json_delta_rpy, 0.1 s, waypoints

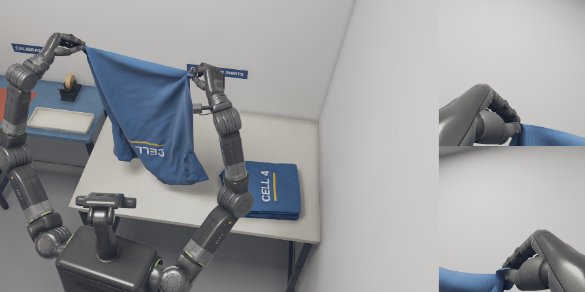R 541 -104 1544, 48 80 -37, 65 -4 76, 0, tips 14 41 125, 22 51 126, 5 51 126, -13 47 122, -28 49 110. L 541 299 1547, 70 -60 -38, -66 -36 -66, 0, tips 15 -41 125, 20 -53 126, 6 -49 126, -12 -47 122, -28 -49 109. Base. Camera -467 -479 2444, 63 17 -76, 31 -95 4

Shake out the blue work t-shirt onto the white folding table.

{"right": {"position": {"x": -57.1, "y": -77.8, "z": 1.3}, "rotation": {"roll": 0.5, "pitch": -0.1, "yaw": -0.5}, "thumb": {"thumb_x": 5.1, "thumb_y": 33.9, "thumb_z": -16.5}, "index": {"index_x": -2.8, "index_y": -19.7, "index_z": -9.0}, "middle": {"middle_x": 0.1, "middle_y": -9.5, "middle_z": -4.7}, "little": {"little_x": 0.2, "little_y": 0.8, "little_z": 0.0}}, "left": {"position": {"x": -63.5, "y": -56.2, "z": 7.4}, "rotation": {"roll": 0.7, "pitch": 0.2, "yaw": 0.5}, "grip": 0.01, "thumb": {"thumb_x": 3.4, "thumb_y": -33.5, "thumb_z": -17.1}, "index": {"index_x": -0.6, "index_y": 19.6, "index_z": -9.2}, "middle": {"middle_x": -0.6, "middle_y": 10.3, "middle_z": -5.7}, "ring": {"ring_x": 0.1, "ring_y": -0.4, "ring_z": 0.3}, "little": {"little_x": 0.1, "little_y": 0.0, "little_z": 0.0}}, "base": {"forward": 0.1, "left": 0.1, "turn_left": 0.0}}
